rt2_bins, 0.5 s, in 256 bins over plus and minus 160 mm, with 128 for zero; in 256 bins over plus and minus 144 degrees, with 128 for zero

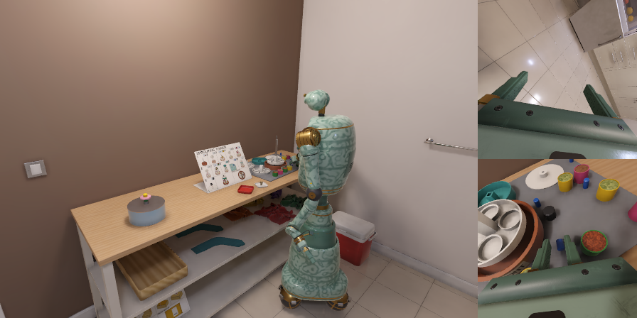R 367 -412 907, 64 -45 -62, -57 -82 1, 27. L -77 325 589, -75 26 -60, -18 80 57, 110. Base. Camera -395 1623 1621, 52 -80 -30, -84 -54 0

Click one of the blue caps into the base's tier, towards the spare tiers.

0 128 126 123 128 128 129 193 128 128 128 128 128 128 0 128 128 128
